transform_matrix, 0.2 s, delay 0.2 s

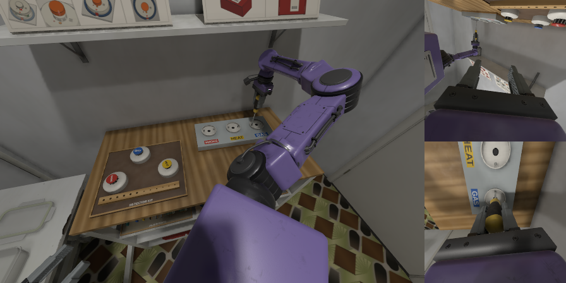R 171 -758 207, 1 -1 -100, 76 -65 1, 30. L 396 82 194, 0 -100 -6, 100 0 0, 60. Base. Head -62 49. Camera 85 -68 648, 30 -58 -75, -89 -46 0
right matrix: 0.654 0.757 0.007 0.171 0.757 -0.654 -0.006 -0.758 0.000 0.009 -1.000 0.207; gripper: 0.030
left matrix: -0.005 1.000 0.004 0.396 0.056 0.004 -0.998 0.082 -0.998 -0.005 -0.056 0.194; gripper: 0.060
base: 0.000 0.000 0.000
head: -1.091 0.856

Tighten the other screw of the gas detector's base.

right matrix: 0.941 0.339 0.002 0.172 0.339 -0.941 0.000 -0.759 0.002 0.001 -1.000 0.204; gripper: 0.020
left matrix: -0.006 1.000 0.003 0.396 0.057 0.004 -0.998 0.081 -0.998 -0.005 -0.057 0.194
